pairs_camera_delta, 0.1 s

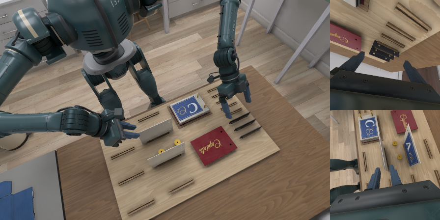R -110 76 623, 60 22 77, 41 74 -53, 26. L 292 -10 701, 40 83 38, 78 -53 33, 110. Base. Camera 700, -8 -50 -86

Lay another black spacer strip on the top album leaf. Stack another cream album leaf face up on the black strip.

R: position x=+0 y=+0 z=+0 | L: position x=+8 y=+7 z=+10 rotation rx=-1.7 ry=+11.2 rz=+6.6 | base forward=+0 left=+0 turn_left=+0.0
